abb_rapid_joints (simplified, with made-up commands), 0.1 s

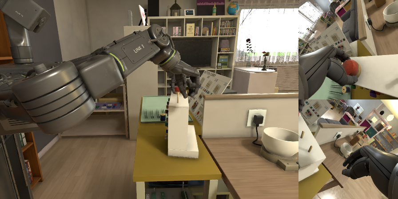R joints 105 60 -83 103 70 -75 45, 583 -282 1061, 14 0 -99, 99 -3 14, 6, tips 12 30 105, 20 48 105, 5 48 105, -8 34 56, -17 33 50. L joints 107 -4 -101 48 77 -77 67, 668 -36 1018, 0 0 -100, -97 -23 0, 40, tips 13 -13 104, 20 -65 105, 5 -66 105, -8 -33 49, -18 -34 44. Torso joints 624. Base. Camera 308 -769 1200, 27 92 -27, 96 -29 -2
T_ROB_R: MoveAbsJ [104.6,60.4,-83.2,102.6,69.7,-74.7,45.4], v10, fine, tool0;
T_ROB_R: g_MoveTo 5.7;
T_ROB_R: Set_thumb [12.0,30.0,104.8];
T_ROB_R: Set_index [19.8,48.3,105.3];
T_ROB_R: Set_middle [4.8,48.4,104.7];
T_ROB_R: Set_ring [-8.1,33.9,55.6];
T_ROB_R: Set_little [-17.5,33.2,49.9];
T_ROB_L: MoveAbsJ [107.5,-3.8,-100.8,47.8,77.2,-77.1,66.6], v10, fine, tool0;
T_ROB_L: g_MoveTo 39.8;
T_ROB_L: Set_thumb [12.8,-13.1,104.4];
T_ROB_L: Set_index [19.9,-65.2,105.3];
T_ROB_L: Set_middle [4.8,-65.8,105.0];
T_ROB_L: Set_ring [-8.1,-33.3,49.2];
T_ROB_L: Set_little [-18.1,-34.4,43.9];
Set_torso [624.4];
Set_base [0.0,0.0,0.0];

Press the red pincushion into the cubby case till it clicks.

T_ROB_R: MoveAbsJ [104.5,60.4,-83.2,102.5,69.7,-74.7,45.4], v10, fine, tool0;
T_ROB_R: g_MoveTo 5.6;
T_ROB_R: Set_thumb [11.6,30.6,104.1];
T_ROB_R: Set_index [19.1,47.7,105.2];
T_ROB_R: Set_middle [4.8,48.5,104.7];
T_ROB_R: Set_ring [-8.2,33.9,54.9];
T_ROB_R: Set_little [-17.3,33.2,50.1];
T_ROB_L: MoveAbsJ [107.0,-3.8,-101.0,47.8,76.9,-76.8,66.8], v20, fine, tool0;
T_ROB_L: g_MoveTo 24.0;
T_ROB_L: Set_thumb [15.8,-46.1,93.4];
T_ROB_L: Set_index [17.9,-47.2,101.4];
T_ROB_L: Set_middle [4.8,-48.8,100.0];
T_ROB_L: Set_ring [-8.1,-34.3,48.5];
T_ROB_L: Set_little [-17.9,-34.5,43.7];
Set_base [0.0,0.2,0.0];
